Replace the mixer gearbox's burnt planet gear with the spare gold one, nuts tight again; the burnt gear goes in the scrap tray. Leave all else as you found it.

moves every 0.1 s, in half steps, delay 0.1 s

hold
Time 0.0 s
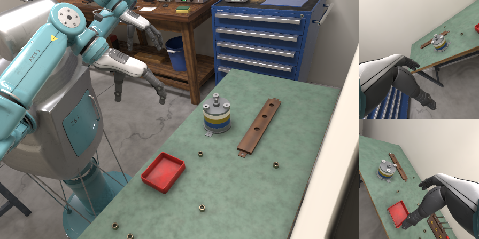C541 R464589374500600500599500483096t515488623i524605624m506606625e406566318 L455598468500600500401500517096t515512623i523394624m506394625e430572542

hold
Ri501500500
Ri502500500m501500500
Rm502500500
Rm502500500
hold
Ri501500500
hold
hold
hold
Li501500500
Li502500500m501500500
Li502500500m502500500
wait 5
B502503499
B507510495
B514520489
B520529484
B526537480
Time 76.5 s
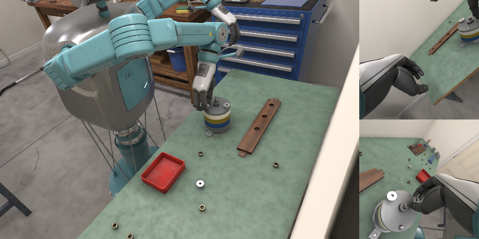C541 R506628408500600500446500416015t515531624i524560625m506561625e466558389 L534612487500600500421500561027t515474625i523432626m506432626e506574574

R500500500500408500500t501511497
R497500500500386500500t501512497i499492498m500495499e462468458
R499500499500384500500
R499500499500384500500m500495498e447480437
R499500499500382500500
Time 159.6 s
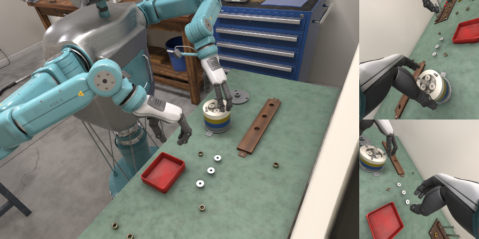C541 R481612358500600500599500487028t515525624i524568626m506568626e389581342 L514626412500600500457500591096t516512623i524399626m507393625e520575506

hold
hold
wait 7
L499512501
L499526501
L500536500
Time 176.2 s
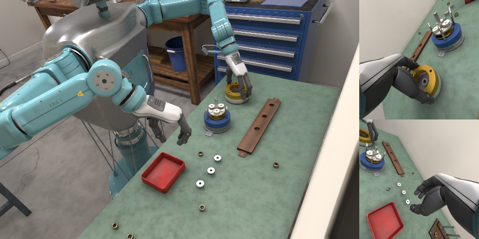C541 R481612358500600500599500487028t515525624i524568626m506568626e389581342 L538644448500600500453500588087t514503625i524399626m506402626e522587542

Lt500501500i500499500m500499500
L500498500t500501500i500498499m500498500
Lt500501500i500499500m500498500
Lt500501500m500498500
Lt500502499m500497500
Lt500502500
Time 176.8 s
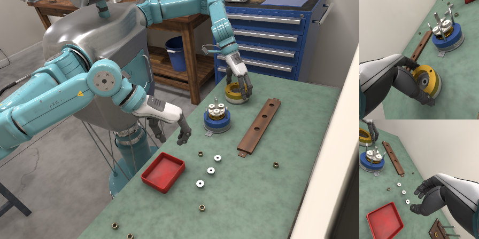C541 R481612358500600500599500487028t515525624i524568626m506568626e389581342 L538644448500600500453500588094t514507624i524397625m506399626e522587542

Lt500501500
hold
hold
L501502501
hold
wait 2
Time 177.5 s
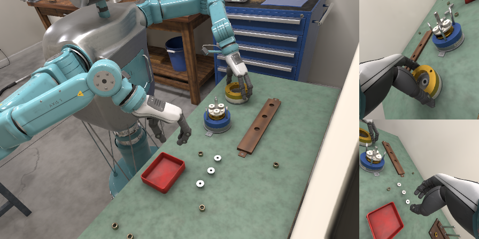C541 R481612358500600500599500487028t515525624i524568626m506568626e389581342 L538644448500600500453500588096t514508624i524397625m507397626e522587542

L500482500t501497500i499502500m500503500
L499460499t501491500i499507500m500508500e500474500
L494434492500502500500t501489500i500498499m500511500e500462497
L486420480500504500500t500489500m500511500e500458484
L469416454500508500500t500499500i500499500m500500499e502454462
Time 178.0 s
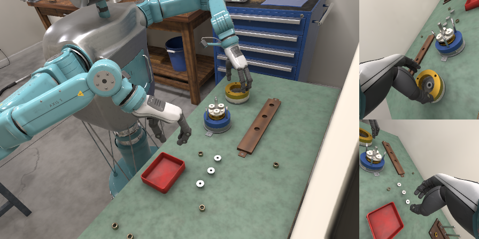C541 R481612358500600500599500487028t515525624i524568626m506568626e389581342 L537634447500600500454500589080t516498625i524399625m506406626e522583542

L453424429500510500500t500486500i499515501m500506499
L439442409500514500500t500498500i500504501m500503500
L433462401500516500500t500498500i500504500m500505501
L433480401500516500500i500506499m500503500
L438494407500514500500t500493500i500501500m500504500e486488407
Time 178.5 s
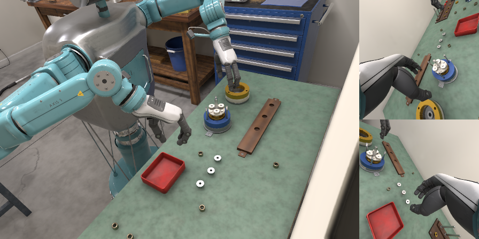C541 R481612358500600500599500487028t515525624i524568626m506568626e389581342 L523619426500600500464500593067t515492625i524406626m506412626e523574524

L452514431499510499500t501477497i500506501m500511498
L470528455499508499500t500502500i500503500m500500501
L486536480i500501499m500497500
L495534493i500499499
L500522500t500501500m500500499
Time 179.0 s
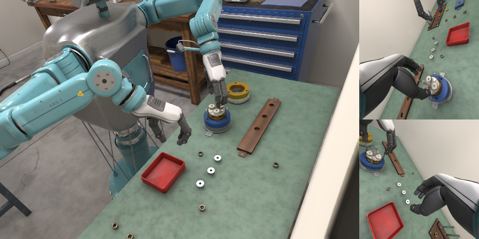C541 R481612358500600500599500487028t515525624i524568626m506568626e389581342 L514624412500600500471500596061t515489625i523412626m506415625e520574508

Lt500502499i500503500m500499500
L500500500
Lt500502500
hold
hold
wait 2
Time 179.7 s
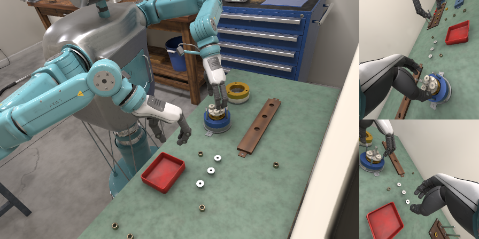C541 R481612358500600500599500487028t515525624i524568626m506568626e389581342 L514626412500600500471500596063t515492625i523414626m506414625e521576508

hold
L501514501
L501530501
L501542501
L500542500
L500532500
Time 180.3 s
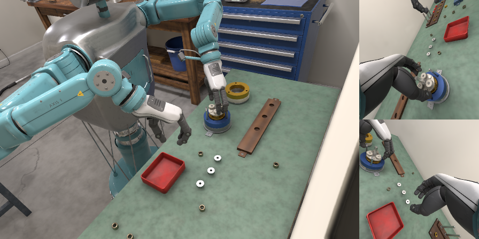C541 R481612358500600500599500487028t515525624i524568626m506568626e389581342 L514632412500600500471500596063t515492625i523414626m506414625e521579508

L500520500
L500512500
L500508500
hold
hold
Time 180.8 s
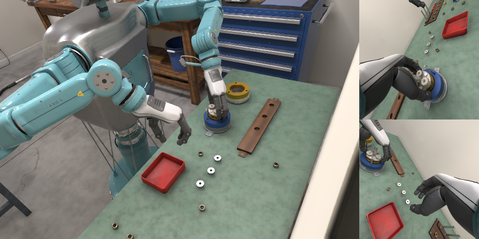C541 R481612358500600500599500487028t515525624i524568626m506568626e389581342 L514636412500600500471500596063t515492625i523414626m506414625e521582507

Lt500498500i500502500m500503500
Lt500496500i500504500m500505500
Lt500496500i500504500m500505500
Lt500496500i500504500m500505500
Lt500496500i500505500m500505500
Lt500496500i500505500m500505500
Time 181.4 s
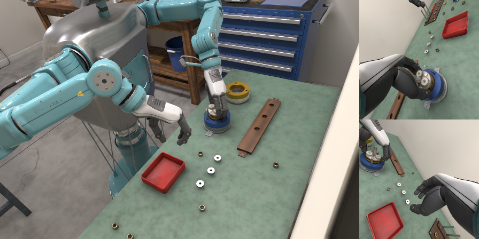C541 R481612358500600500599500487028t515525624i524568626m506568626e389581342 L514636412500600500471500596053t515488625i523419626m506420625e521582507

Lt500501500i500505500m500499500
Lt500497500i500501500m500501500
L500500500t500489499i500503499m500505499
Lt501482497i500506499m500508498
Lt501483497i499508499m500509498
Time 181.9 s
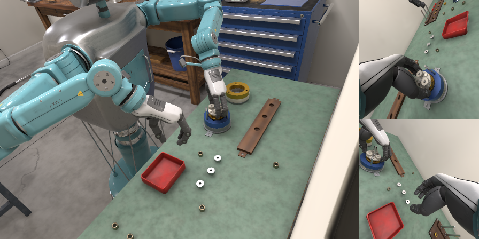C541 R481612358500600500599500487028t515525624i524568626m506568626e389581342 L514636412500600500471500596049t515486625i524422625m506421625e521582507

Lt501483497i499510499m500511498
hold
hold
L500492500
L500482500
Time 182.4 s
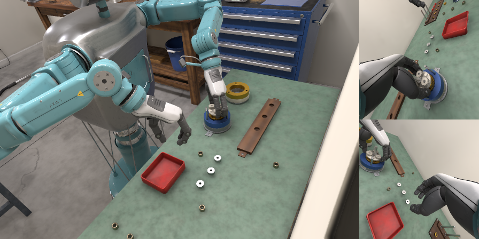C541 R481612358500600500599500487028t515525624i524568626m506568626e389581342 L514636412500600500471500596048t516485624i524422625m507422625e521582507

L500476500
L500476500e499480501
L500470500
L500462500
L500454500
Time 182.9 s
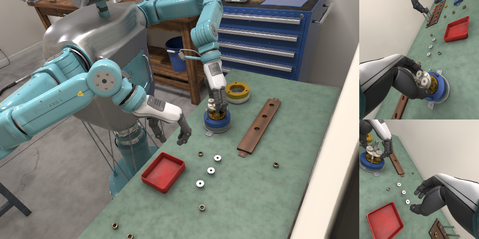C541 R481612358500600500599500487028t515525624i524568626m506568626e389581342 L514629412500600500471500596048t516486624i524423625m507422625e521578508

L500454500501500501500
L500462500
L500472500
L500484500
hold
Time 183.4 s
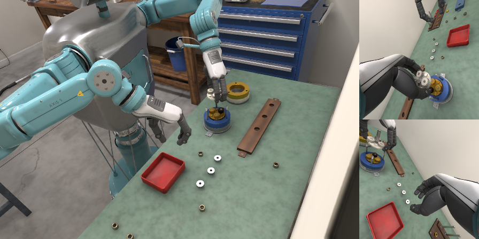C541 R481612358500600500599500487028t515525624i524568626m506568626e389581342 L514620412500600500471500596048t516486624i524423625m507422625e520574508

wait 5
Rt500499500i499502500
Rt500491502i499511502m499492494
Rt500478502i496524502m499481478
Rt500469499i494530498m500477460
Rt501472497i493524496m500486460
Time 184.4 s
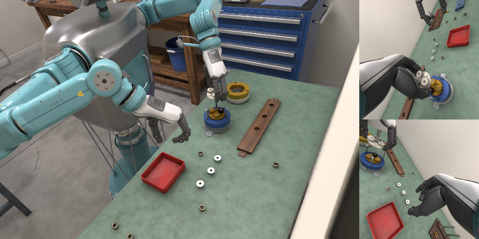C541 R481612358500600500599500487045t515510627i521587628m505553610e389581342 L514620412500600500471500596048t516486624i524423625m507422625e520573507

Ri498514496
Ri497506498m501498492
Rt500498499m501500496
hold
Rt500507501i500491502 L499496501
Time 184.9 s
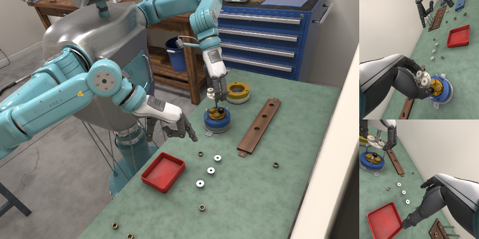C541 R481612358500600500599500487072t516488623i515606624m506543576e389581342 L514620412500600500471500596048t516486624i524423625m507422625e520573507

Rt499513502i500488502 L500486506499498499500
R503500503t499516501i500488501 L504474514499494499500
R511500515500496500500t500513500i500488500 L509470535500490500500
R523504534500490500500t500511500i500489500 L513472554500484500500e506476551
R537506557500484500500t500512500i500489500 L517478571500480500500e505474563
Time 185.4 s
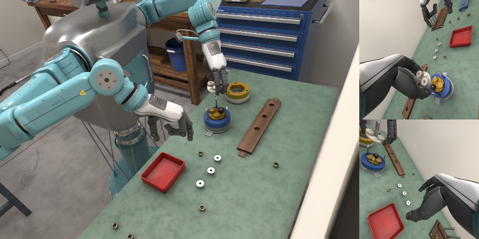C541 R483612360500600500599500489045t515506624i515588626m507544575e390580342 L515615417500600500466500594048t516486624i524423625m507422625e521571511

R548508575500478500500t500513500i500489500 L520486580500476500500
R559510587500474500500t500511500i500488500e582480501 L519494584501476501500
R565510595500472500500t500509500i500488500e590482505 L519498584501476501500
R567510599500472500500t500508500i500494500e597486511 L519498584500476500500
R567512599501472499500t500502500i500494500e602488521 L519500584500474500500
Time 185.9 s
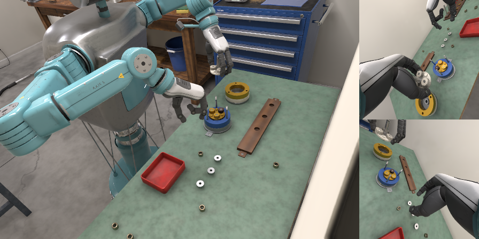C541 R497614382499600500599501510020t515522625i515570626m507544575e408577342 L520612438500600499447501585048t516486624i524423625m507422625e521567530

R567512599501470499500t500504500e601490528 L519500584501474501500
R565514598500470500500t500502499i500496499e600494535 L520500582501476501500
R561522594500472500500t501507498i501493498m500500498e592500539 L520498582501476499500
R554532583501476499500t500501500i500498500m499500500 L519500581501476499500
R539542559501484499500t500504499i500496499m500500499 L517500571501478501500
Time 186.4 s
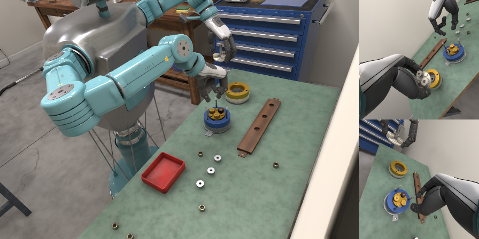C541 R514619408499600500593501536009t515529623i516563624m507544574e435575350 L526612461501600499429501570048t516486624i524423625m507422625e518568549

R523548534500490497500t501508498i501493498m500500497 L513500557501482501500
R509546514t500499501i500503501m500500501 L509500541501488501500
R501536501 L504500528500492500500
R499518499m500500502 L504498514
R500506500i499502500
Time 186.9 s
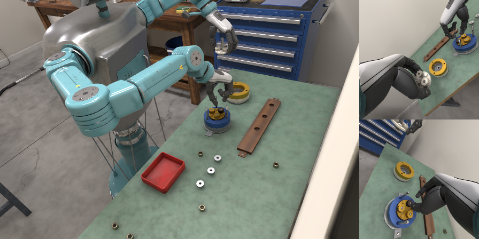C541 R518630414500600500591500542010t515529624i516564626m506544574e443580354 L528612473500600499421501561048t516486624i524423625m507422625e514570561

R500500500
hold
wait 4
R501512499
R503524500
R503532500
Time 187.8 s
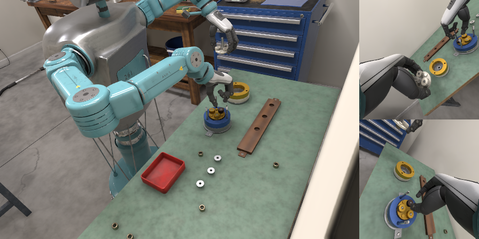C541 R518631414500600500591500542011t515528625i515565625m506544574e443581354 L528612473500600499421501561048t516486624i524423625m507422625e514570562

R501530501
R500526500
R500518500
R500510500
R500506500
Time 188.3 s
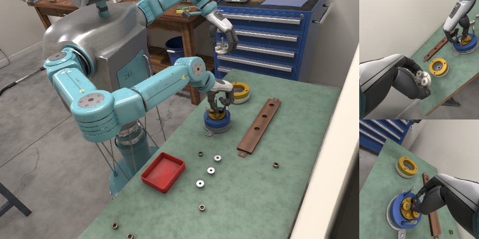C541 R519637414500600500591500542011t515528625i515565625m506544574e444585354 L528612473500600499421501561048t516486624i524423625m507422625e514570562

hold
Rt500506500i501495500
hold
Rt500506500i500495500
Rt500504499i500497499
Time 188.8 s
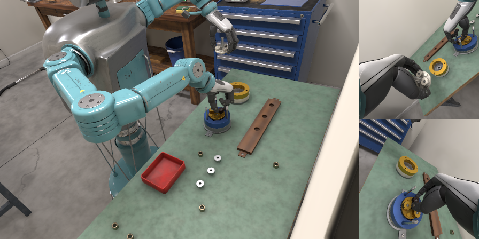C541 R519638414500600500591500542008t515530625i516563626m506544574e444585354 L528612473500600499421501561048t516486624i524423625m507422625e514570562

Rt501507498i501494498m500500498 L500500500
Rt501511496i502490496m500500497
Rt501512496m500500497
Ri501490497m500500497 L500500500
Rt501512497m500500497
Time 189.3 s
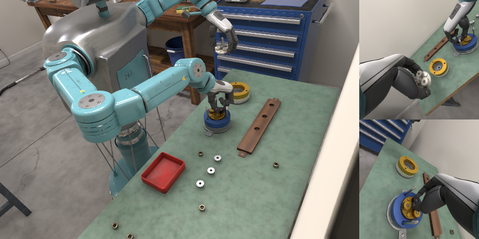C541 R519638414500600500591500542006t515532624i516562625m507544572e444585354 L528612473500600499421501561048t516486624i524423625m507422625e514570562

Rm500500497
Ri502489497m500500497
R500498500
R500486500m500500497
R500470500
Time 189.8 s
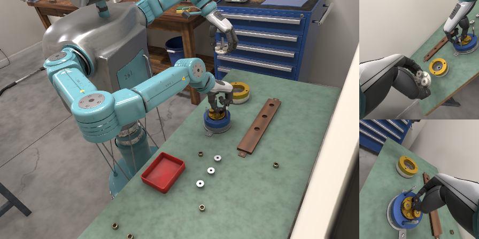C541 R519638414500600500591500542006t515532624i516562625m507544567e444585354 L528612473500600499421501561048t516486624i524423625m507422625e514570562

R500460500m500500497e500476500
R500458500e499470501
R500458500e499476501
R499456499m500501499e497480500
R488460487501504501500e485482492
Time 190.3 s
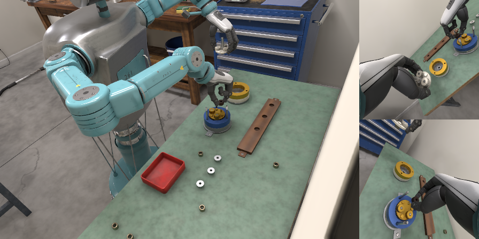C541 R519628414500600500591500542006t515532624i516562625m507544564e443579354 L528612473500600499421501561048t516486624i524423625m507422625e514570562

R474460472501508501500
R449472449500516500500
R432486429500522500500
R421496417500526500500
R417500413499528501500
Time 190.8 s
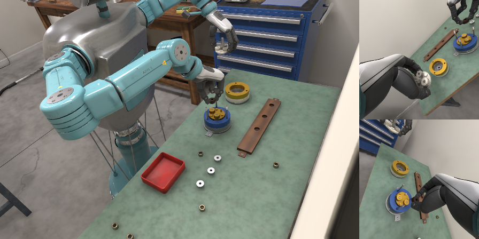C541 R509620404500600500595500532006t515532624i516562625m507545563e431577348 L528612473500600499421501561048t516486624i524423625m507422625e514570562

R415504411499528501500e384508471
R415506411501528501500e381508483
R417512413501528501500
R417518413499528501500
R417528416499526501500
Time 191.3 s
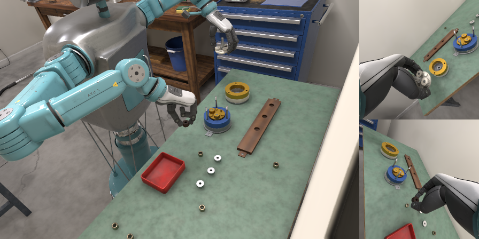C541 R487622381500600501600500506006t515532624i516562625m507545563e400580341 L528612473500600499421501561048t516486624i524423625m507422625e514570562

R422538420499524501500
R437552433499520501500
R453560450499516501500
R474554472500510500500
R489540488
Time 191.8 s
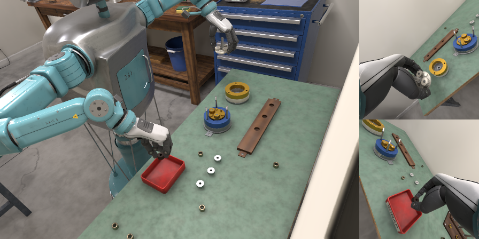C541 R469633362500600500599500486006t515532624i516562625m507545563e374586346 L528612473500600499421501561048t516486624i524423625m507422625e514570562

R497522497
hold
hold
R500500500
hold
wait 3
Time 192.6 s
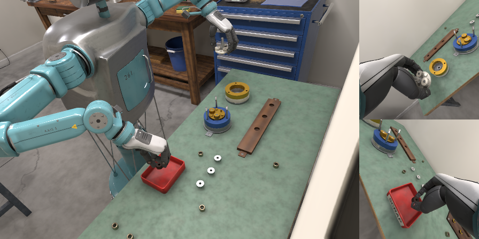C541 R467638360500600500599500485006t515532624i516562625m507545563e372587346 L528612473500600499421501561048t516486624i524423625m507422625e514570562

hold
R500514500
R501530501
R501542501
R500544500
R500534500
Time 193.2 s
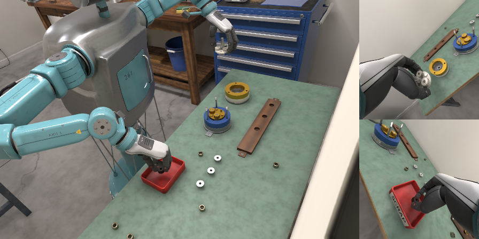C541 R468645360500600500599500485006t515532624i516562625m507545563e373587346 L528612473500600499421501561048t516486624i524423625m507422625e514570562

R500522500
R500512500
hold
R499500501
hold
hold
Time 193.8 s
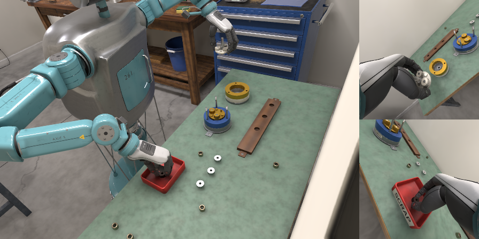C541 R468649360500600500599500485006t515532624i516562625m507545563e374588346 L528612473500600499421501561048t516486624i524423625m507422625e514570562

Rt501507498i500493498
R500498500t500502500i500498500 Lt502482498m500510497
Rt500499500i500501500
Rt500499500i501501500
Rt500498500i500502500
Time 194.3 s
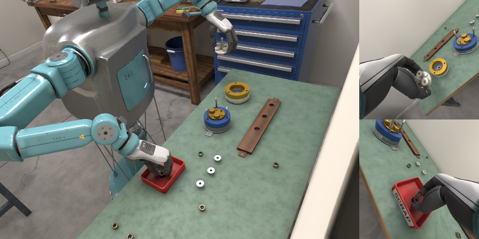C541 R468649360500600500599500485009t515531625i516564626m507545563e374588346 L528612473500600499421501561048t516486625i524423625m507423625e514570562

Rt500498500i500502500
Rt500494500i500506500m500499503
Ri500504500m500499506
Rm500500506
Rm499500506
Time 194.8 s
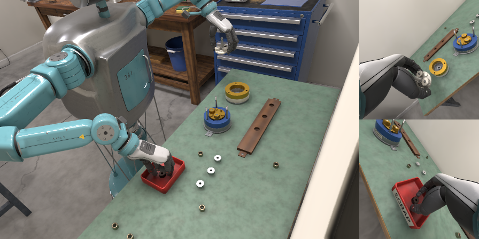C541 R468649360500600500599500485017t515525625i516569626m507544567e374588346 L528612473500600499421501561048t517486625i524423625m507423625e514570562

R500490500i499500500m499500505
R500474500m500500502
R500456500m500500502 Lt500481497
R500444497
R498432487500504500500
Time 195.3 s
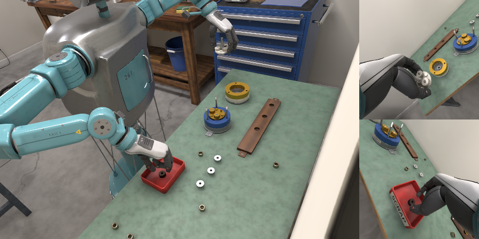C541 R468642360500600500599500485017t515524625i515569626m506544573e373587346 L528612473500600499421501561048t516486625i524423625m507423625e514570562

R493418472499510501500m500500501
R486416447500518503500
R478426422501526501500
R472444403500534500500e481504507
R470462393500536500500e483506507
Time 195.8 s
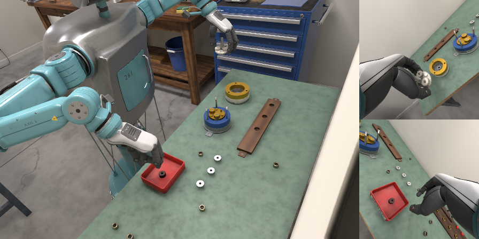C541 R464623347500600500595501470017t515524625i515569626m506544574e370586348 L528612473500600499421501561048t516486625i524423625m507423625e514570562

R469476390500538500500e489504503
R468486389500538500500e493500502
R466494387497540500500e500500500
R468500386497540500500e504500496
R471506386499538501500e512500495
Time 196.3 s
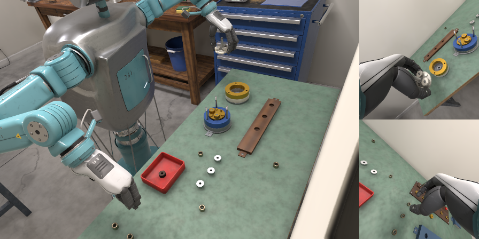C541 R456618318500600501579501439017t515524625i515569626m506544574e367587349 L528612473500600499421501561048t516486625i524423625m507423625e514570562

R469510387499538501500
R468518389497538500500
R471526388497538500500
R472542393497536500500
R474560400497534500500
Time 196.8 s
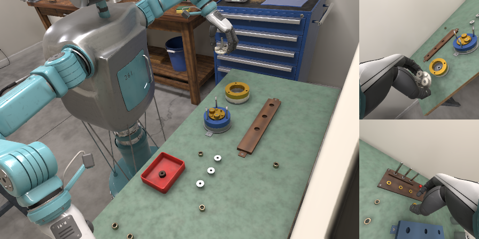C541 R448622288500600501554501416017t515524625i515569626m506544574e372586347 L528612473500600499421501561048t516486625i524423625m507423625e514570562

R478574419497528500500
R485580444497520500500
R492574466499512501500
R498558485 Lt499482497i499508499
R500536494
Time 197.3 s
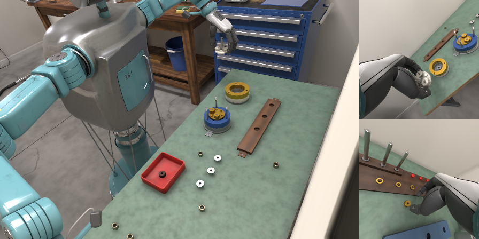C541 R443640272499600501536501407017t515524625i515569626m506544574e380587344 L528612473500600499421501561048t516486625i524423625m507423625e514570562

R500516500
hold
hold
hold
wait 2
R503516505499500499500 Lt502481497
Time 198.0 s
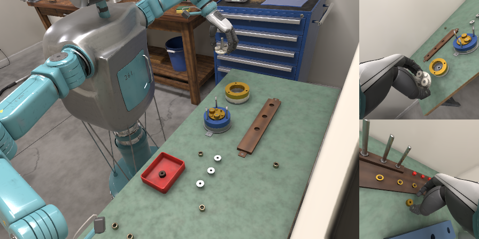C541 R443644272499600500536501407017t515524625i515569626m506544574e381587344 L528612473500600499421501561048t515486624i524423625m507422625e514570562

R506530508
R504532504
R501524501
R500514500
R500506500
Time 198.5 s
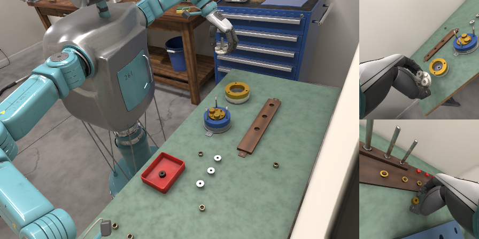C541 R444650273500600500536500407017t515524625i515569626m506544574e381588344 L528612473500600499421501561048t516486625i524423625m507423625e514570562

R500502500
hold
Rt500507500i500493500
hold
Ri501492499
Rt500506499i501492499
